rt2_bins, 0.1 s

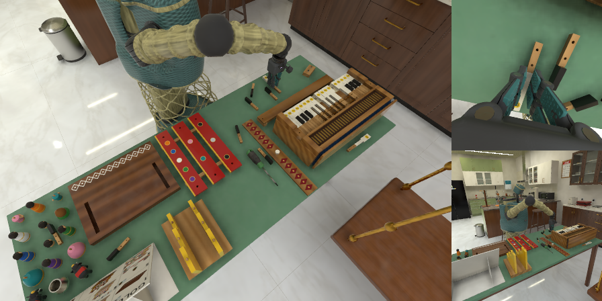R 604 118 25, 0 0 -100, -40 -92 0, 12. Base. Camera 873 -785 890, -27 41 -87, 85 53 -1

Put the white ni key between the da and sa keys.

0 128 128 134 128 128 128 240 128 128 128
